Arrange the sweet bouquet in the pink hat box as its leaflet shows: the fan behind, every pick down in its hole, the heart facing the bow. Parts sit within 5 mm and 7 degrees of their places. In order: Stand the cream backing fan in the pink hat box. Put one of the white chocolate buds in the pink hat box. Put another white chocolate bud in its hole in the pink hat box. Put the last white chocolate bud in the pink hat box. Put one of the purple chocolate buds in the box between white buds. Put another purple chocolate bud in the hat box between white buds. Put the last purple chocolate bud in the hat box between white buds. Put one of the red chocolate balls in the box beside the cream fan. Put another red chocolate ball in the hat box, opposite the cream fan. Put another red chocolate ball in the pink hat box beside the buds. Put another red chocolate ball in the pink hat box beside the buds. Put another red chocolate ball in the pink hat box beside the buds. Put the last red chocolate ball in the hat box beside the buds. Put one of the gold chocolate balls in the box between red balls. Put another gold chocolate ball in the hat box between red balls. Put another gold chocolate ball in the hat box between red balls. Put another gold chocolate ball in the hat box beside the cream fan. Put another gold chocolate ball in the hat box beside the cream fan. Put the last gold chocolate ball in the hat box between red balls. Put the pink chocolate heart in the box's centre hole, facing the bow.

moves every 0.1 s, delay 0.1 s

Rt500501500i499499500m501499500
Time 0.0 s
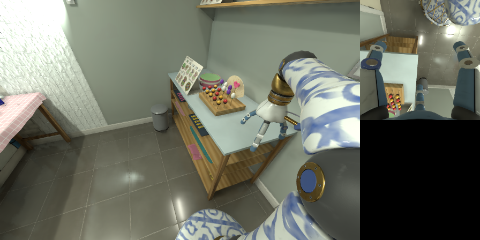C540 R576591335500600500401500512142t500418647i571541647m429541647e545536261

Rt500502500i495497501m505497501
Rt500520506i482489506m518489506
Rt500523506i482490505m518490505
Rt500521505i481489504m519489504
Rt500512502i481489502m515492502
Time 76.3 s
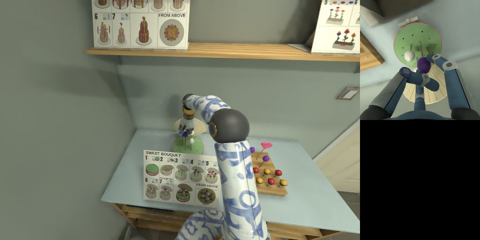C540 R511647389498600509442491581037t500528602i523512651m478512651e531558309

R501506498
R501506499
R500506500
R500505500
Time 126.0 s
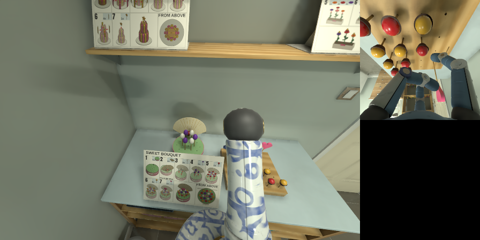C540 R597668364538593500556477580049t500528603i529517647m470517647e541558311

R499508499
R499517498
R499523499499500500500
R500524499
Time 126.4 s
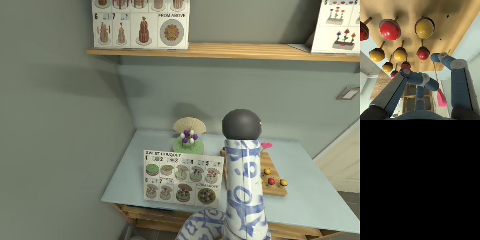C540 R597673364538593500556477580049t500528603i529517647m470517647e540560312

R500520499
R500515499
R500508499
R500503500
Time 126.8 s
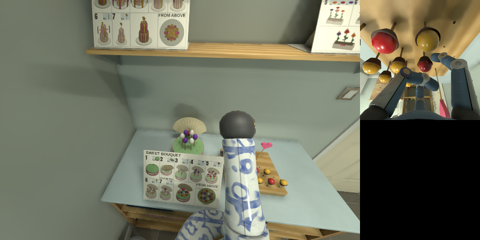C540 R597681363538593499556478580049t500528603i529517647m470517647e541565317

hold
hold
Ri495497500m506497500
Ri496498501m504498501
Ri496498501m504498501
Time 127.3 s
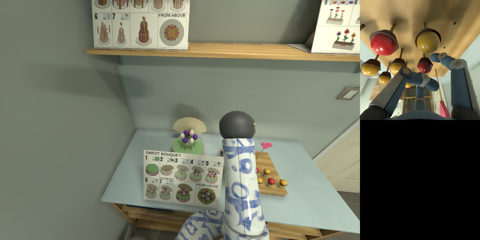C540 R597681363538593500556478580044t500528603i527516647m473515647e541565317

Ri496498501m504498501
Ri496497501m504498501
Ri496497501m504498501
Ri496497501m504498501
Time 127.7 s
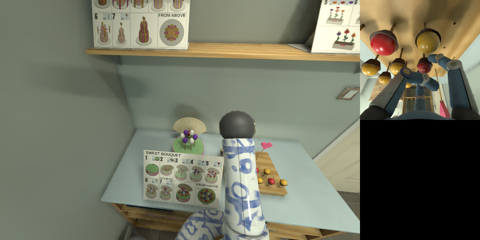C540 R597681363538593500556478580039t500528603i524514649m477514649e541565317

Ri496498501m505497500
Ri496498501m505497500
Ri495498501m505497500
Ri493498499m506496499
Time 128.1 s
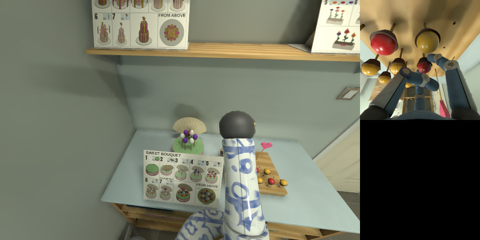C540 R597681364538593500556478580037t500528603i523513651m478512650e541565317

hold
hold
Rm506498499
R501499500
R501494500
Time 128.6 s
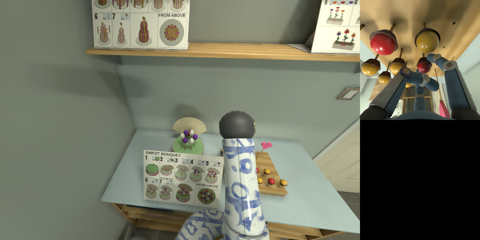C540 R597681364538593500555478580036t500528603i523512651m479511650e541565317

R501488500
R500478500
R500469500
R500461500
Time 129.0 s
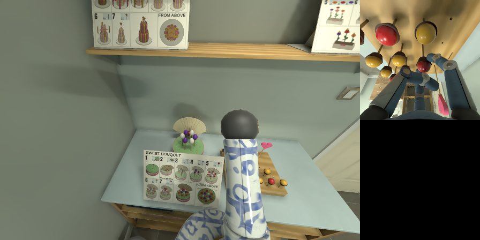C540 R597673364538593500556478580036t500528603i523512651m479511651e541560313

R499455501
R495455501500499500500
R488459502500497500500
R476467504500496500500
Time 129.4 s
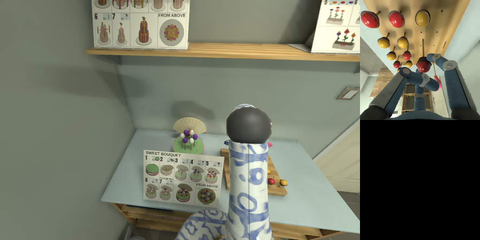C540 R595655364537593501554477581036t500528603i523512651m479510651e540552303

R464473507499495500500
R455481508499493500500
R450488509500491500500
R447494509500490500500
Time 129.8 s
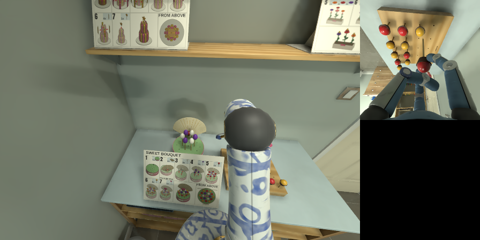C540 R577646367537593505545477586036t500528603i523512651m479510651e534548296

R445498510500490500500
R445500510499489500500
R445501509500489500500
R446501509500489501500
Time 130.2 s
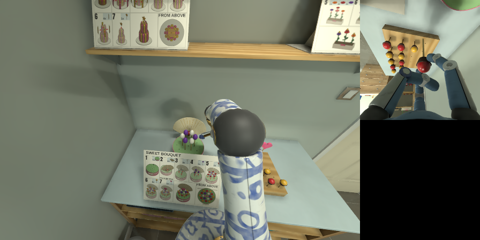C540 R554645371537592510532477592036t500528603i523512651m479510651e527548294

R446502509500489501500
R446503510500489500500
R446504510500490500500
R448507509500491501500
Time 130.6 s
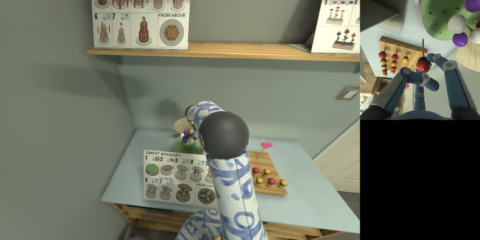C540 R531647375535592516517477596036t500528603i523512651m479510651e520550295

R452510508500493501500
R461514507500494500500
R471517506500496500500
R483518503
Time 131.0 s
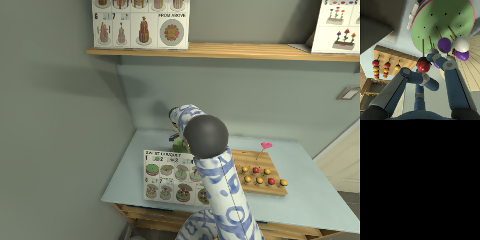C540 R515652378533593518509478597036t500528603i523512651m479510651e513555298

R493515501501499501500
R498509500
hold
hold
